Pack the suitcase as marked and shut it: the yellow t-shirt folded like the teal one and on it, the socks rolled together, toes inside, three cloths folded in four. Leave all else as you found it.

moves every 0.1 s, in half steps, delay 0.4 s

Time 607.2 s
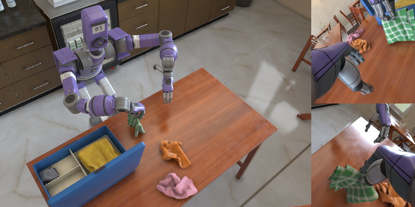C549 R483834510500600500579500561000t514537625i522549625m503548626r488546622e396803506 L526835549500600491496509600068t515495624i521412625m504412625r487411621e526799651

hold
hold
hold
hold
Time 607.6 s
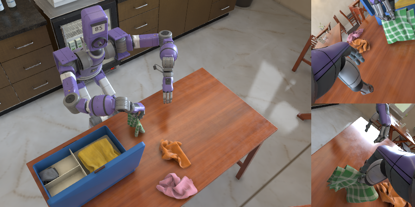C549 R483834510500600500579500561000t514537625i522549625m503548626r488546622e396803506 L526835549500600491496509600068t515495624i521412625m504412625r487411621e526799651

R498484499
R496466500
R494450500499500502500
R492442499
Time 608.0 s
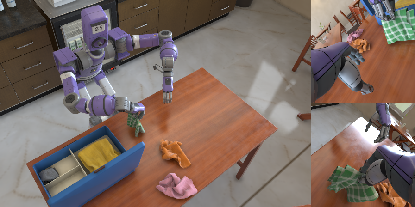C549 R483834510500600500579500561000t514537625i522549625m503548626r488546622e396803506 L526835549500600491496509600068t515495624i521412625m504412625r487411621e526799651

R488440497497500501500e499458502
R484446498497500503500e495460502
R483456495
R481468494499500502500
